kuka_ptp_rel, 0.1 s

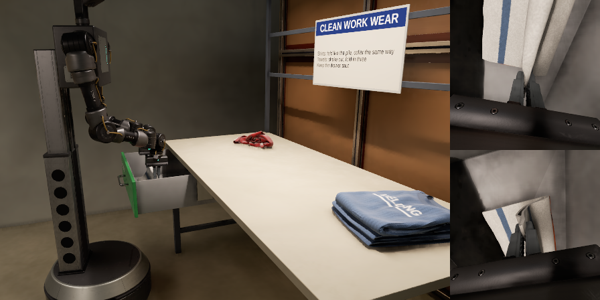R joints 6 -1 -33 74 -26 -81 -43, 353 -60 735, -5 -1 -100, -98 -21 6, 5. L joints -11 -3 -16 90 30 -82 -93, 301 188 735, -6 -1 -100, -98 -20 6, 6. Torso joints 921. Base. Camera 432 -1898 1340, 15 96 -24, 99 -16 -1

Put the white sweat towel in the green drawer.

R: PTP_REL {A1 1.29, A2 -0.42, A3 -0.25, A4 -2.85, A5 0.37, A6 1.45, A7 -0.32}
R: GRIP(0.0)
L: PTP_REL {A1 1.15, A2 -0.84, A3 1.79, A4 -2.11, A5 -1.17, A6 0.37, A7 -0.57}
L: GRIP(6.4)
